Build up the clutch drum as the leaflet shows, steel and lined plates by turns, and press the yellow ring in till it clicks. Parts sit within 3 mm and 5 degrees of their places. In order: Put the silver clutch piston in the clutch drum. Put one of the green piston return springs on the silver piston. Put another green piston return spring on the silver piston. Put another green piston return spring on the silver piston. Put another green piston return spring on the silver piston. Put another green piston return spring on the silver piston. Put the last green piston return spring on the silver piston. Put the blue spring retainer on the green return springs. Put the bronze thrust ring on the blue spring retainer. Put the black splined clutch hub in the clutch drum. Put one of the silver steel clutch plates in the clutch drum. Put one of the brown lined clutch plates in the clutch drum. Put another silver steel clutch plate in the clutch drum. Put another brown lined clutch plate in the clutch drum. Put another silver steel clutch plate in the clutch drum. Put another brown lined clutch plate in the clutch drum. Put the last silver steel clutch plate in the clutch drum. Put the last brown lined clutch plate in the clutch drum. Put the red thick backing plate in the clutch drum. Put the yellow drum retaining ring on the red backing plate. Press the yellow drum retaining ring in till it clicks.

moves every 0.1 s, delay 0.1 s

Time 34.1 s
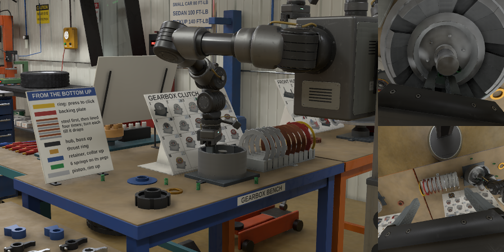C509 R591501717500600500429500430110e658418725 L517602686500600500472500404021e487498645

L497451500e500460491
L492451498500499500507e499461487
L477466496500493500500
L461488493501485500500
L448505491502481500500
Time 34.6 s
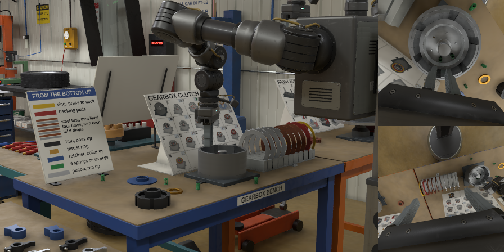C509 R591500717500600500429500430110e658418726 L512583686500600501478501403028e484484637

L443510489502480500500
L441510489502480501500
L442510489502480501500
L443509489503480501500e491510478
L442509489503480501500e493507481
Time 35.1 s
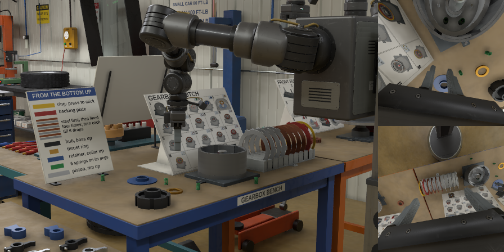C509 R591500717500600500429500430110e658418726 L484587680499600504511504401028e478490623

L441509490503480502500e494509484
L441510489502480502500e495513488
L442510489502480501500e496515492
L442510489502480501500e498515498
L442509490503480501500e499514501
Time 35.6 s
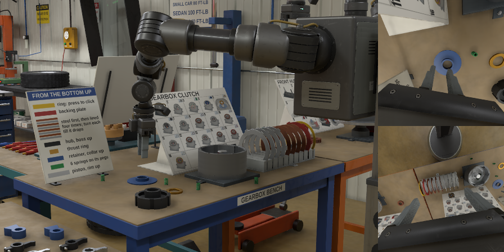C509 R590500717500600500429500430110e658417726 L455592675496600507544508410028e476496618

L443510490503480501500e501515508
L452509492502482501500e501516512
L463509494502485502500
L475516497501491501500
L483521500
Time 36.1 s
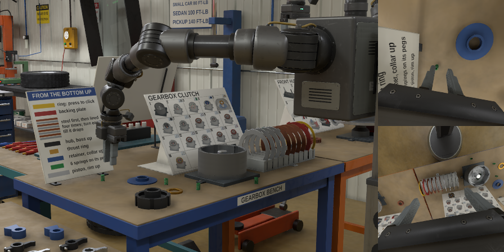C509 R590501717500600500429500430110e658418725 L432597670492599509568512428028e477504623

L492518501
L497508501500500501500
hold
hold
hold
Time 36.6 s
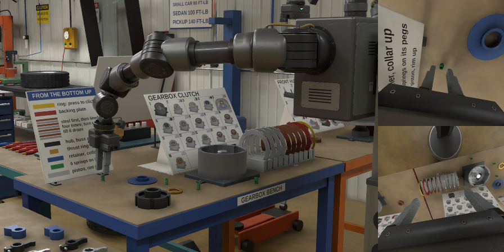C509 R590501717500600500429500430110e658418725 L429602671492599509569512429028e478508626

L500500500
hold
hold
hold
L500506500
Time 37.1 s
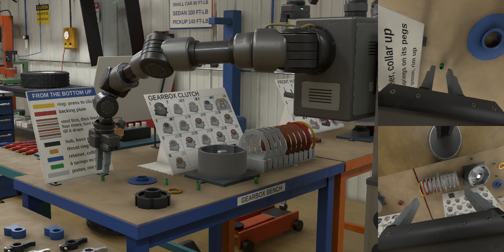C509 R590501717500600500429500430110e658418725 L429602671491599509569512429028e478508626

L500512501
L499516502
L499514503
L499510502
L500505500
